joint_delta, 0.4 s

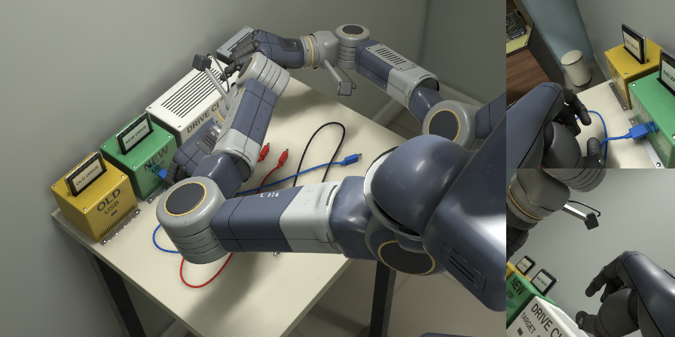R joints -32 48 55 44 64 -75 -109, 627 116 143, 37 81 -46, 10 46 88, 11, tips 15 28 125, 15 65 126, 6 43 74, -10 40 66, -22 39 59. L joints 32 71 -93 81 35 -115 153, 536 288 86, 29 18 -94, 24 -96 -11, 8, tips 18 -30 107, 18 -64 108, 7 -43 74, -10 -40 66, -21 -39 59. Torso joints 569. Base. Camera -226 610 1112, 53 -32 -78, -59 -80 -7

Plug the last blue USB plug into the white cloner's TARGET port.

R407440522649481579616501t500500500i500500500m500500500r500500500l500500499 L500499501500499500499500t500500500i500499500m500500500r500500500l500500500 B500500500
